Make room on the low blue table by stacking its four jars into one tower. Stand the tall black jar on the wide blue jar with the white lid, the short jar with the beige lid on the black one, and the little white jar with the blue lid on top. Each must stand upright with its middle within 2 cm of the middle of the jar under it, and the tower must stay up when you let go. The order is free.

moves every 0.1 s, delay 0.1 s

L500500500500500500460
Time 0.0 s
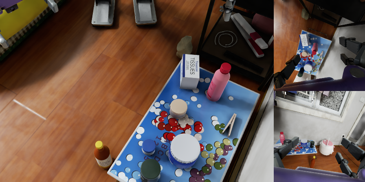C559 R437616364564511424423499436128e365596488 L572627378500600500600500503128e496598397

L498501498500502499460
L496502494501505498460e491496501
L492504488501509496500e485495504
L488506482502513495460e485503512
L485508480503516493475e489513521
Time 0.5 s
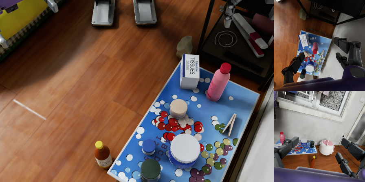C559 R437616364564511424423499436128e365596488 L569629373505600501599495489087e491597400

L484508479502517493500e495520525
L483507479502517493500e496518523
L483507479502517493500e496514520
R500500500 L482507479502517493500e497512518
L482507479502517494500e499512517
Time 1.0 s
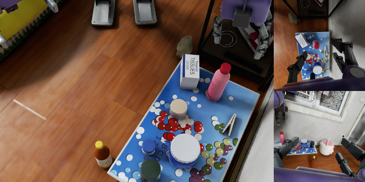C559 R437616364564511424423499436128e365596488 L560633363519598503591484461087e489604409

L482507479502517494500e499510515
L482507480502517493500
L481507480502517493500e499507513
L481506480502517494500e505510512
L482507480502517494500e503508510
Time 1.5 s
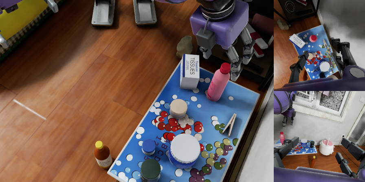C559 R437616364564511424423499436128e365596488 L549637350533594499568475431080e489611419

L482507480502517493500e499504508
L481506480502517493500
L481506480502517494500
L481507480502517494500e509509506
L480507480502517493500e512510506
